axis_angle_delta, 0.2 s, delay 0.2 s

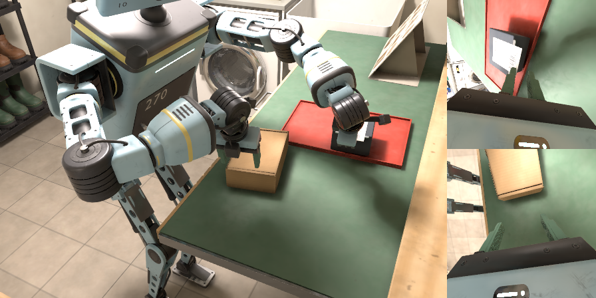R 433 -108 997, -10 32 -94, 95 30 0, 76. L 611 199 949, -14 62 -77, 16 -75 -64, 24. Base. Camera 906 -826 1662, -48 65 -59, 83 56 -5

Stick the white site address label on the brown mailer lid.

right position: 0.0 0.0 0.0
left position: -0.6 2.4 -2.5; rotation: -0.02 -0.06 1.00 0.5
base: 0.0 0.0 0.0
